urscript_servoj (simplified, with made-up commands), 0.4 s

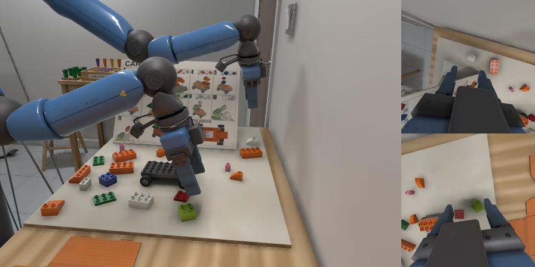R joints -13 24 89 -1 -94 7, 629 -97 91, 32 6 -95, 9 -100 -3, 74. L joints 2 51 56 -14 -99 5, 725 296 170, 11 25 -96, 19 -96 -23, 51. Torso joints 647. Base. Camera 743 -614 396, -18 92 -36, 98 20 1
right: servoj([-0.2183, 0.4167, 1.5501, -0.0148, -1.6352, 0.1247])
right: rq_move(54)
left: servoj([0.0392, 0.8844, 0.9779, -0.2506, -1.7277, 0.0818])
left: rq_move(117)
set_torso([0.647])
set_base([0.000, 0.000, 0.0000])

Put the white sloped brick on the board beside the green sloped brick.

right: servoj([-0.2186, 0.4157, 1.5521, -0.0152, -1.6354, 0.1249])
left: servoj([0.0734, 1.0100, 0.7206, -0.2251, -1.6373, 0.0221])
set_base([0.000, 0.000, 0.0002])
